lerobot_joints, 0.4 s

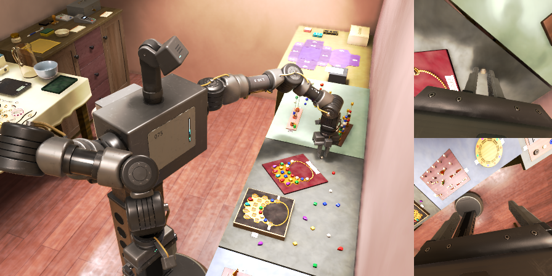R joints -25 140 34 112 -69 39 146, 446 -382 404, 0 0 -100, 0 -100 0, 110. L joints 83 74 -122 57 -55 18 33, 364 746 26, 0 0 -100, 73 69 0, 21. Torso joints 831. Camera 898 -715 1206, -52 61 -60, 75 66 0
{"right_j1.pos": -25.0, "right_j2.pos": 139.9, "right_j3.pos": 34.4, "right_j4.pos": 112.3, "right_j5.pos": -68.7, "right_j6.pos": 39.3, "right_j7.pos": 146.0, "right_grip.pos": 100, "left_j1.pos": 83.0, "left_j2.pos": 74.4, "left_j3.pos": -121.8, "left_j4.pos": 57.3, "left_j5.pos": -55.2, "left_j6.pos": 18.0, "left_j7.pos": 32.5, "left_grip.pos": 19, "t1.pos": 830.7}

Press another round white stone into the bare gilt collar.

{"right_j1.pos": -25.0, "right_j2.pos": 139.8, "right_j3.pos": 34.4, "right_j4.pos": 112.3, "right_j5.pos": -68.7, "right_j6.pos": 39.3, "right_j7.pos": 146.1, "right_grip.pos": 100, "left_j1.pos": 81.2, "left_j2.pos": 73.2, "left_j3.pos": -122.1, "left_j4.pos": 56.1, "left_j5.pos": -53.6, "left_j6.pos": 18.7, "left_j7.pos": 31.6, "left_grip.pos": 19, "t1.pos": 830.7}
